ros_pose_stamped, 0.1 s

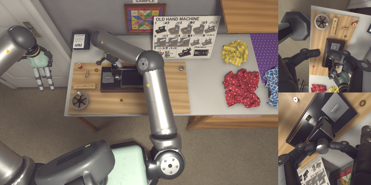R 636 -81 225, -3 -3 -100, 80 60 -4, 22, tips 0 -24 130, 23 82 144, 0 16 130, -23 79 145. L 544 197 438, -1 1 -100, 100 -9 -1, 16, tips 0 17 129, 23 -103 129, 0 -16 130, -23 -102 129. Base. Camera 88 -142 1199, 34 -5 -94, -17 -99 -1
right_pose: {position: {x: 0.6356, y: -0.0815, z: 0.2247}, orientation: {x: -0.449, y: -0.893, z: 0.018, w: 0.007}}
right_gripper: {position: 0.0219}
right_thumb: {thumb_x: 0.0000, thumb_y: -0.0240, thumb_z: 0.1296}
right_index: {index_x: 0.0230, index_y: 0.0824, index_z: 0.1441}
right_middle: {middle_x: 0.0000, middle_y: 0.0156, middle_z: 0.1304}
right_ring: {ring_x: -0.0230, ring_y: 0.0789, ring_z: 0.1450}
left_pose: {position: {x: 0.5440, y: 0.1970, z: 0.4380}, orientation: {x: -0.740, y: -0.673, z: 0.001, w: 0.004}}
left_gripper: {position: 0.0155}
left_thumb: {thumb_x: 0.0000, thumb_y: 0.0175, thumb_z: 0.1285}
left_index: {index_x: 0.0230, index_y: -0.1027, index_z: 0.1292}
left_middle: {middle_x: 0.0000, middle_y: -0.0157, middle_z: 0.1302}
left_ring: {ring_x: -0.0230, ring_y: -0.1023, ring_z: 0.1291}
base: {forward: 0.0000, left: 0.0000, turn_left: 0.000}

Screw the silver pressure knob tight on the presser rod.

right_pose: {position: {x: 0.6344, y: -0.0813, z: 0.2244}, orientation: {x: -0.227, y: -0.974, z: 0.018, w: 0.012}}
right_gripper: {position: 0.0309}
right_thumb: {thumb_x: 0.0000, thumb_y: -0.0281, thumb_z: 0.1291}
right_index: {index_x: 0.0230, index_y: 0.0872, index_z: 0.1410}
right_middle: {middle_x: 0.0000, middle_y: 0.0202, middle_z: 0.1303}
right_ring: {ring_x: -0.0230, ring_y: 0.0829, ring_z: 0.1429}
left_pose: {position: {x: 0.5438, y: 0.1972, z: 0.4378}, orientation: {x: -0.740, y: -0.673, z: 0.001, w: 0.004}}
left_gripper: {position: 0.0161}
left_thumb: {thumb_x: 0.0000, thumb_y: 0.0178, thumb_z: 0.1286}
left_index: {index_x: 0.0230, index_y: -0.1018, index_z: 0.1292}
left_middle: {middle_x: 0.0000, middle_y: -0.0165, middle_z: 0.1302}
left_ring: {ring_x: -0.0230, ring_y: -0.1022, ring_z: 0.1292}
base: {forward: 0.0000, left: 0.0001, turn_left: 0.000}
